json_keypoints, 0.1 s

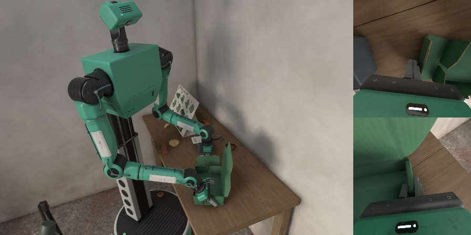R 533 -2 20, 52 26 -82, 48 -88 3, 12. L 350 262 40, 3 -3 -100, 49 -87 4, 0. Base. Camera 910 -731 1016, -54 68 -50, 81 57 -9
{"right": {"points": [471.2, -32.5, 118.3, 525.3, 12.1, 19.7, 540.7, -16.0, 20.6]}, "left": {"points": [346.3, 265.3, 160.1, 354.7, 253.1, 40.6, 344.9, 270.6, 39.8]}, "base": [0.0, 0.0, 0.000]}

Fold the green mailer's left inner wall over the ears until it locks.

{"right": {"points": [468.6, -33.8, 107.4, 524.2, 11.3, 9.7, 539.5, -16.8, 10.7]}, "left": {"points": [347.1, 265.2, 159.6, 356.5, 250.9, 40.1, 344.3, 272.8, 39.2]}, "base": [0.1, 0.0, -0.001]}
